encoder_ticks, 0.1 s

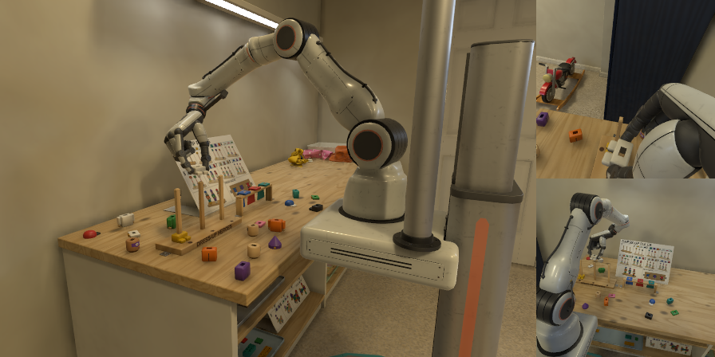R joints 10 36 78 -106 -109 125, 585 54 221, -40 9 -91, 18 98 2, 21, tips 22 37 177, 22 95 178, 9 64 89, -14 61 80, -31 59 72. Torso joints 491. Base. Camera -113 870 415, 47 -86 -21, -88 -48 0
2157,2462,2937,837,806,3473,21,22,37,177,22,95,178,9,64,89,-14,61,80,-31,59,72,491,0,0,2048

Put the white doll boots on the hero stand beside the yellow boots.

2132,2503,2881,841,711,3491,6,23,49,174,24,83,175,9,63,90,-14,61,80,-31,59,72,491,0,0,2048
